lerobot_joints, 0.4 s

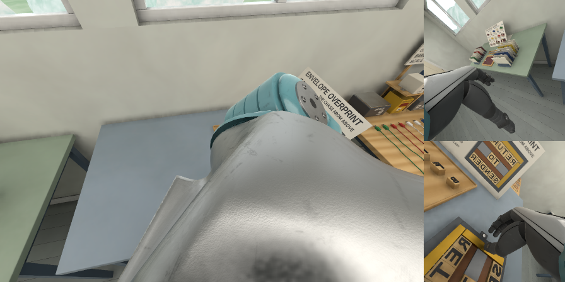R joints -52 4 24 124 -5 -101 132, -30 -432 44, 0 0 -100, -86 -52 0, 24, tips 15 28 124, 24 66 125, 6 66 125. L joints 34 50 -7 132 52 -107 37, 406 309 380, 0 0 -100, -100 0 0, 96, tips 15 12 123, 21 -106 124, 4 -106 125. Torso joints 494. Base. Head -70 51. Camera 48 -72 686, 22 -60 -77, -94 -34 0
{"right_j1.pos": -51.7, "right_j2.pos": 4.4, "right_j3.pos": 24.2, "right_j4.pos": 124.4, "right_j5.pos": -5.0, "right_j6.pos": -100.9, "right_j7.pos": 132.2, "right_grip.pos": 25, "right_thumb_x.pos": 14.5, "right_thumb_y.pos": 27.5, "right_thumb_z.pos": 124.4, "right_index_x.pos": 23.6, "right_index_y.pos": 66.3, "right_index_z.pos": 125.3, "right_middle_x.pos": 6.4, "right_middle_y.pos": 66.4, "right_middle_z.pos": 125.4, "left_j1.pos": 33.7, "left_j2.pos": 50.1, "left_j3.pos": -7.2, "left_j4.pos": 132.2, "left_j5.pos": 51.6, "left_j6.pos": -107.3, "left_j7.pos": 37.0, "left_grip.pos": 100, "left_thumb_x.pos": 15.2, "left_thumb_y.pos": 12.0, "left_thumb_z.pos": 123.1, "left_index_x.pos": 21.2, "left_index_y.pos": -105.7, "left_index_z.pos": 124.2, "left_middle_x.pos": 4.1, "left_middle_y.pos": -106.2, "left_middle_z.pos": 125.3, "t1.pos": 493.7, "forward.pos": 0.0, "left.pos": 0.0, "turn_left.pos": 0.0, "pan.pos": -69.9, "tilt.pos": 50.6}

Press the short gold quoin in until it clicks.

{"right_j1.pos": -50.4, "right_j2.pos": 4.3, "right_j3.pos": 23.7, "right_j4.pos": 120.8, "right_j5.pos": -5.6, "right_j6.pos": -98.3, "right_j7.pos": 132.4, "right_grip.pos": 26, "right_thumb_x.pos": 14.8, "right_thumb_y.pos": 27.6, "right_thumb_z.pos": 124.5, "right_index_x.pos": 23.6, "right_index_y.pos": 66.3, "right_index_z.pos": 125.3, "right_middle_x.pos": 6.3, "right_middle_y.pos": 66.4, "right_middle_z.pos": 125.3, "left_j1.pos": 34.4, "left_j2.pos": 49.9, "left_j3.pos": -7.8, "left_j4.pos": 132.3, "left_j5.pos": 51.4, "left_j6.pos": -107.8, "left_j7.pos": 37.4, "left_grip.pos": 100, "left_thumb_x.pos": 15.2, "left_thumb_y.pos": 12.0, "left_thumb_z.pos": 123.1, "left_index_x.pos": 21.2, "left_index_y.pos": -105.7, "left_index_z.pos": 124.2, "left_middle_x.pos": 4.1, "left_middle_y.pos": -106.2, "left_middle_z.pos": 125.3, "t1.pos": 493.4, "forward.pos": 0.0, "left.pos": 0.0, "turn_left.pos": 0.0, "pan.pos": -69.9, "tilt.pos": 50.6}
